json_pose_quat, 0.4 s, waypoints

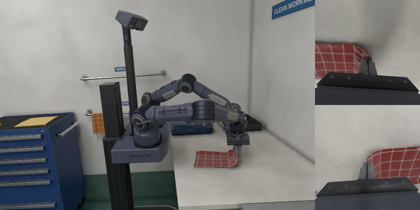R 554 -160 871, 8 7 -99, -98 19 -7, 3. L 580 -32 873, 5 -10 -99, 98 -19 7, 4. Base. Camera 199 -1237 1420, -6 97 -22, 100 5 -7
{"right": {"position": [0.554, -0.160, 0.871], "rotation": [0.054, -0.635, 0.770, 0.002], "gripper": 0.003}, "left": {"position": [0.580, -0.032, 0.873], "rotation": [0.053, 0.770, 0.635, -0.012], "gripper": 0.004}, "base": [0.000, 0.000, 0.000]}

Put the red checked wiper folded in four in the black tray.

{"right": {"position": [0.511, -0.148, 1.014], "rotation": [0.128, -0.624, 0.766, -0.086], "gripper": 0.002}, "left": {"position": [0.536, -0.021, 1.014], "rotation": [0.141, 0.757, 0.635, 0.060], "gripper": 0.002}}
